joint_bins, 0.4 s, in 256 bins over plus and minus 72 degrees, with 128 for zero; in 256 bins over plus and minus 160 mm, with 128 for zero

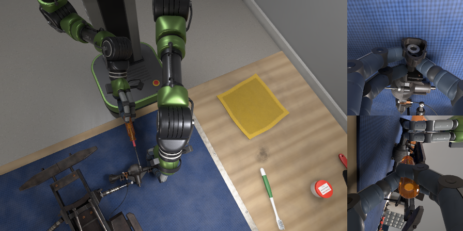R joints -23 -8 120 -35 -79 17, 582 -152 47, 98 -14 -11, 15 35 92, 1, tips 0 -11 143, 12 -1 143, -12 16 145. L joints -24 60 32 4 -56 -158, 745 -137 28, -15 -28 -95, 98 -14 -12, 9, tips 0 21 144, 12 -8 144, -12 -3 145. Torso joints 546. Camera 847 -165 722, -30 21 -93, 44 90 6

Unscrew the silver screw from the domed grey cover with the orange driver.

120 128 112 65 131 84 0 128 128 128 128 128 128 128 128 128 128 128 128 128 128 128 0 128 128 128 128 128 128 128 128 128 128
